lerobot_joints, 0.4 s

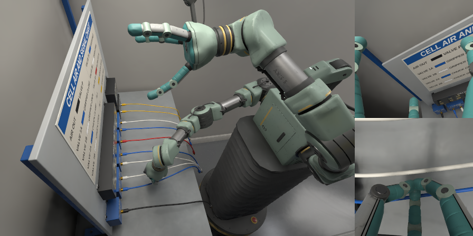R joints 79 -9 -67 42 91 -116 -65, 648 29 912, 18 -10 -98, -85 49 -20, 0, tips 0 -5 145, 6 2 146, -3 4 146. L joints 139 11 -95 67 -139 82 -51, 655 43 1535, 98 0 -17, 0 -100 0, 142, tips 0 82 147, 71 -41 147, -71 -41 147. Torso joints 360. Base. Camera 675 392 1732, -20 -64 -74, -97 21 8
{"right_j1.pos": 78.6, "right_j2.pos": -9.0, "right_j3.pos": -67.2, "right_j4.pos": 41.8, "right_j5.pos": 90.9, "right_j6.pos": -115.8, "right_j7.pos": -65.4, "right_grip.pos": 0, "right_thumb_x.pos": 0.0, "right_thumb_y.pos": -5.0, "right_thumb_z.pos": 144.9, "right_index_x.pos": 6.2, "right_index_y.pos": 2.2, "right_index_z.pos": 145.9, "right_middle_x.pos": -3.2, "right_middle_y.pos": 4.1, "right_middle_z.pos": 146.4, "left_j1.pos": 139.2, "left_j2.pos": 10.5, "left_j3.pos": -95.3, "left_j4.pos": 66.6, "left_j5.pos": -138.6, "left_j6.pos": 81.7, "left_j7.pos": -51.2, "left_grip.pos": 100, "left_thumb_x.pos": 0.0, "left_thumb_y.pos": 82.0, "left_thumb_z.pos": 146.6, "left_index_x.pos": 71.1, "left_index_y.pos": -41.0, "left_index_z.pos": 146.5, "left_middle_x.pos": -71.1, "left_middle_y.pos": -41.0, "left_middle_z.pos": 146.5, "t1.pos": 359.5, "forward.pos": 0.0, "left.pos": 0.0, "turn_left.pos": 0.0}

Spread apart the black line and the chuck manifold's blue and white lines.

{"right_j1.pos": 72.9, "right_j2.pos": -3.4, "right_j3.pos": -68.7, "right_j4.pos": 59.3, "right_j5.pos": 92.6, "right_j6.pos": -118.6, "right_j7.pos": -53.6, "right_grip.pos": 41, "right_thumb_x.pos": 0.0, "right_thumb_y.pos": 28.8, "right_thumb_z.pos": 115.9, "right_index_x.pos": -34.7, "right_index_y.pos": -19.8, "right_index_z.pos": 97.9, "right_middle_x.pos": 36.7, "right_middle_y.pos": -21.0, "right_middle_z.pos": 96.4, "left_j1.pos": 139.2, "left_j2.pos": 10.6, "left_j3.pos": -95.3, "left_j4.pos": 66.7, "left_j5.pos": -138.6, "left_j6.pos": 81.7, "left_j7.pos": -51.2, "left_grip.pos": 100, "left_thumb_x.pos": 0.0, "left_thumb_y.pos": 82.0, "left_thumb_z.pos": 146.6, "left_index_x.pos": 71.1, "left_index_y.pos": -41.0, "left_index_z.pos": 146.5, "left_middle_x.pos": -71.1, "left_middle_y.pos": -41.0, "left_middle_z.pos": 146.5, "t1.pos": 359.5, "forward.pos": -0.1, "left.pos": 0.0, "turn_left.pos": 0.0}
